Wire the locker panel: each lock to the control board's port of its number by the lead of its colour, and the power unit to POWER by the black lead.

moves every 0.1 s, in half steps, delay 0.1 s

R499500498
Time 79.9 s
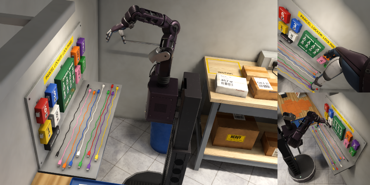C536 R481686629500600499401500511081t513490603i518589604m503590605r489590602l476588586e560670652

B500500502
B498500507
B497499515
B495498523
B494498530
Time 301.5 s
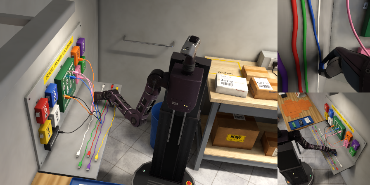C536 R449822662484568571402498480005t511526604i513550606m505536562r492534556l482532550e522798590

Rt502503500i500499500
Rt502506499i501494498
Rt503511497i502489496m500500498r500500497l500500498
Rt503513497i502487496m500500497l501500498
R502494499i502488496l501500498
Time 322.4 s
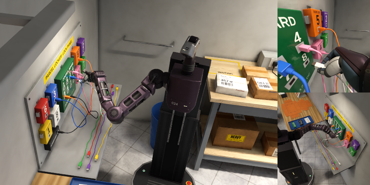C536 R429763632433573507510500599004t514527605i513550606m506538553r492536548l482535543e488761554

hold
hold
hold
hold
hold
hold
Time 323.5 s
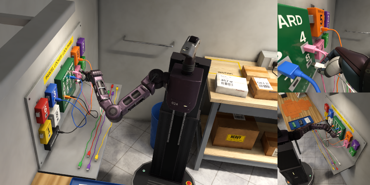C536 R425763633438578508512499599004t513527605i514550606m506538554r492536548l482535544e485759555

R485498502
R488498500
R492500498
R494500499t501512496i501488495m500500499r500501499
Rt502514496i502485495l500501500
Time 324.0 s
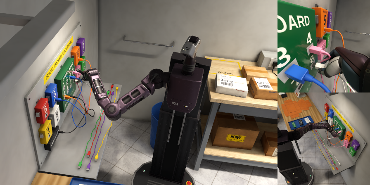C536 R423763633439578509512499599004t512527604i513550606m506538554r492536547l482535543e484758557

Rt502516495i503484494
Rt502518494i503482493
Rt503520492i504480491
R496502498t504529486i506471484
Rt506535480i508465478
R493500497t506535480
R489500497t506535480
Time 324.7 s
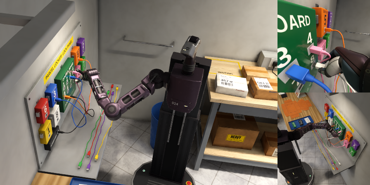C536 R422763633439579509512499599002t511529604i513550606m506538553r492536547l482536543e484758557

R483502496i508464477
R478502495500498500500
R475502494
R469504491
R469506491
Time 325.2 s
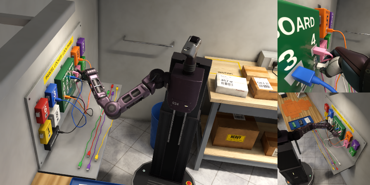C536 R420762633439579509513499599000t506532602i513552606m506538553r492536547l482536543e483757558

R469508491
R470510493
hold
Rt513530484
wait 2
R487510494500496504500t512526487i508463480r500500501
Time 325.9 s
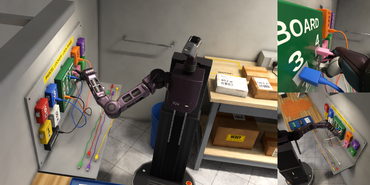C536 R418762632439579509513499599000t503535601i512554606m506538553r492536547l482536543e482756558

R496510493501496509500t510512496i504477491m500498503l501499503
R500510493501496509500t509494502i501495498m499500505r500499504l501498505
R506510494t508488503i499503499m499500505r500498504l501498506
R515506498500496504500t506488502i498503499m500500505r500499503l500499504
R528504499500496504500i499503499m500500505r500500502l500499502
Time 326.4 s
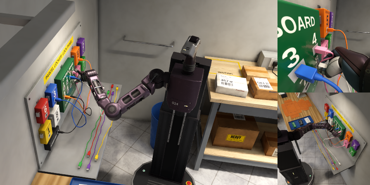C536 R419764632435575509512499599008t512526604i513555605m505537558r492535551l483533548e485759556

R536500501500498504500t501497500m500499503r500500502l500500501e514518496
R533498503500500504500t499500500i499501500m500500502l500500501
R519500504t499501500r500500502
R507500503i500499500
Ri500499500
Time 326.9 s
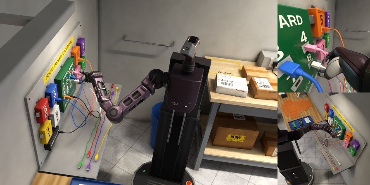C536 R425764633432573508511499599013t512522604i512558605m505536562r492535554l482533550e487762555

Rr500499501
hold
hold
R502500499t500502500i500499500
R503500498t500505500i500496500
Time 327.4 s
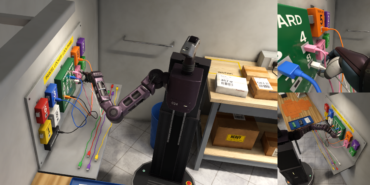C536 R425764633432573508511499599012t512522604i512557605m505536562r492534555l482533550e487762555

R503500498
Rt500504500i500496500
Rt500504500i500496500
Rt500504500i500496500
Rt500504500i501496500
